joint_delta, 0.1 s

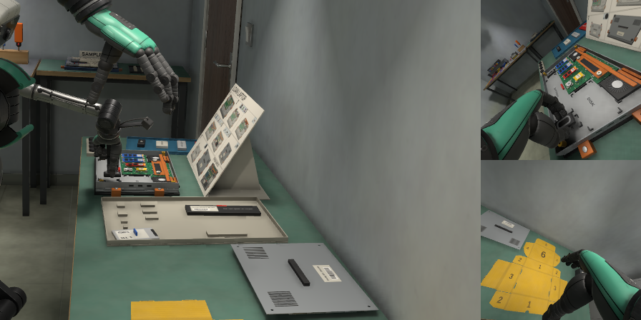R joints 8 136 41 107 121 -74 43, 438 -196 443, 0 0 -100, 100 0 0, 96, tips 15 -12 123, 21 106 124, 4 106 125, -13 107 122, -28 104 102. L joints 97 124 -102 120 45 -87 106, 219 642 59, -1 4 -100, 25 -97 -5, 19, tips 15 -30 124, 24 -64 126, 7 -64 125, -10 -42 56, -22 -42 51. Torso joints 211. Base. Camera 650 -1223 658, -4 96 -27, 99 6 8

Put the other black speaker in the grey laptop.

L498497493497497506505485t502484495i499508498m499509497r500500501l500500500 B500500500
